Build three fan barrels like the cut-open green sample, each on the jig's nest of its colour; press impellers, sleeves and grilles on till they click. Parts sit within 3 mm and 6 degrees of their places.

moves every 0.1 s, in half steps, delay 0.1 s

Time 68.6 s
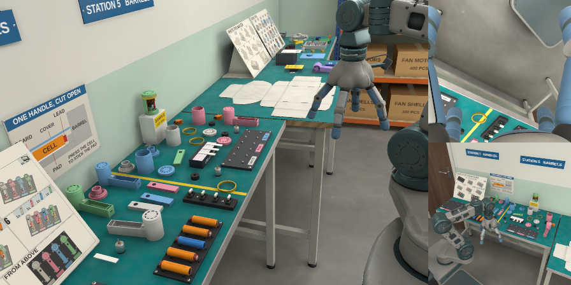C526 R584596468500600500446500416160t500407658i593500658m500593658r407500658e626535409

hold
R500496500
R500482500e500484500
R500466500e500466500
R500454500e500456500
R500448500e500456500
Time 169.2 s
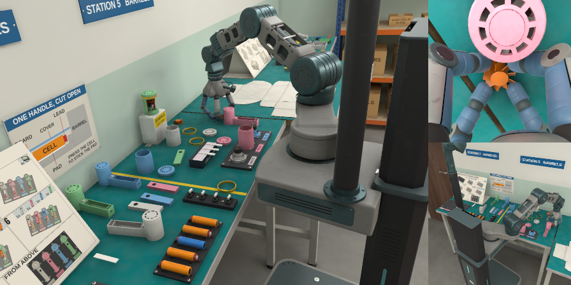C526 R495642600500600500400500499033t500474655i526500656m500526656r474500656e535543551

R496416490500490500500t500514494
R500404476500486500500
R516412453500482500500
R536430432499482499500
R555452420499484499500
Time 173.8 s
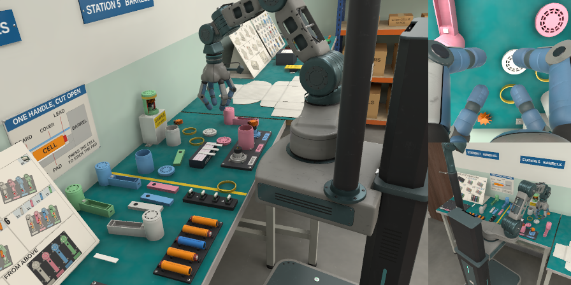C526 R494618569501600499409500459049t500466657i534500657m500534657r466500657e545522530

R413532552
R411534554
R413532552
R414530554
R415528553
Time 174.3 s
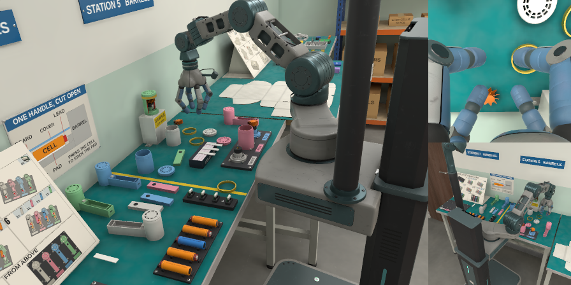C526 R473625582501600499409501459050t500465657i535500657m500534657r465500657e524537541

R421524547
R437516538
R456508529
R477504516
R491502505
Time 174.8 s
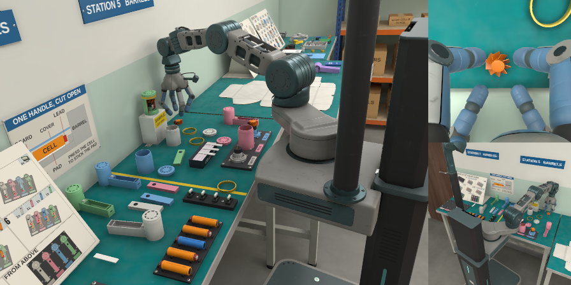C526 R454630593501600499409500459050t500465657i535500657m500534657r465500657e506553547

R499500501
hold
R500502500
R500518500
R501534501
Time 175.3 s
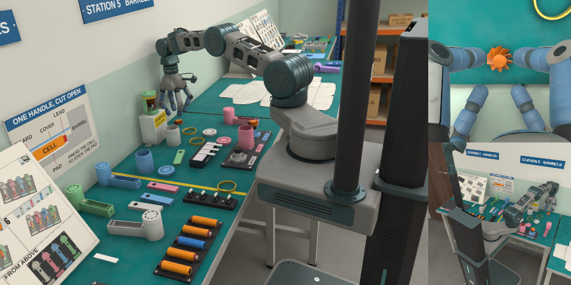C526 R452631595500600500409500459050t500465657i535500657m500534657r465500657e505554547

R501544501e503522503
R500540500e501524504
R500534500
R497524500t500506500i495500500m500495500r505500500
R500514500t500502500i498500500m500498500r502500500
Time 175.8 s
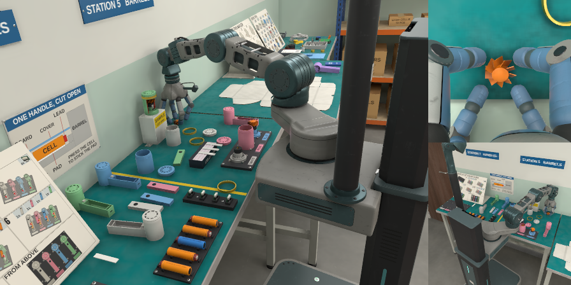C526 R452641595501600500409500459050t500466657i535500657m500534657r465500657e504559548

R501506499t500508497i488500496m500489496r512500496
Rt500505500i496500500m500496500r504500500
Rt500503501
Rt500499500i499500500m500500501r501500500
Rt500506496i487500494m500487494r513500494
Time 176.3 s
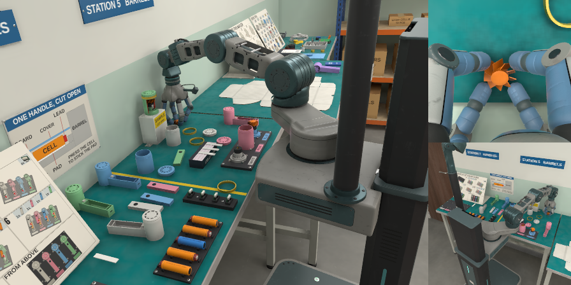C526 R452642595500600500409500459037t500472657i529500657m500529657r471500657e504560548

R500500500t500514493i477500489m500476488r524500488
R504484496t500516492i475500487m500474486r526500486
R513464488t500515493m500476487r525500487
R530450467
R546444447
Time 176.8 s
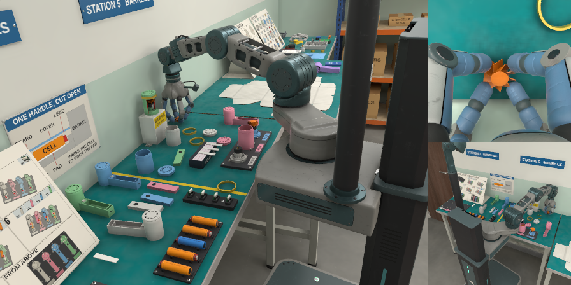C526 R454638593500600500409500459033t500474655i526500655m500526655r474500655e506556548

R556444430
R560448421
R561454415
R562458414
R562462411e572444448
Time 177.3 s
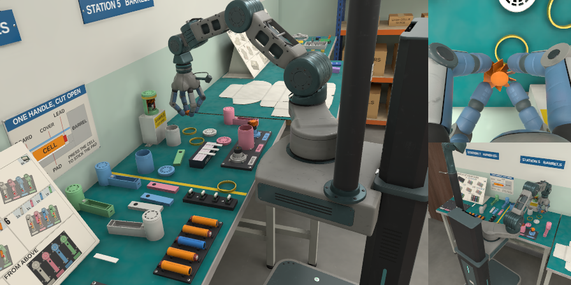C526 R469624574500600501409500459033t500474655i526500655m500526655r474500655e523535537

R561468407e575450445
R563474405
R561478404
R560484405
R561490404
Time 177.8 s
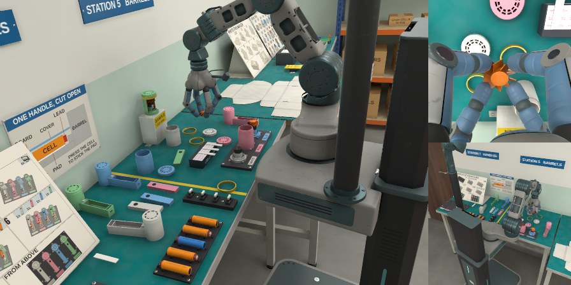C526 R485617549500600501409500459033t500474655i526500655m500526655r474500655e542521522

R561496404
R561500404
R561508404t500514494i477500489m500476487
R560514405
R558522409
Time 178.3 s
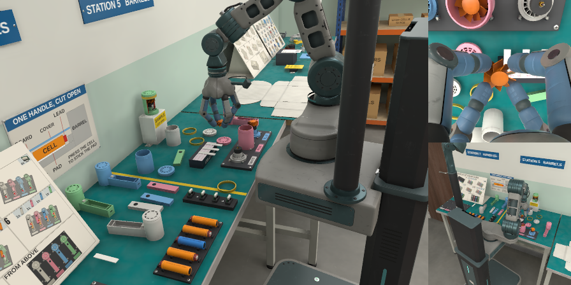C526 R501617524500600501409500459033t500474655i526500655m500526655r474500655e558513510

R553528419e537496472
R541530438
R529526460
R514516482
R505506493
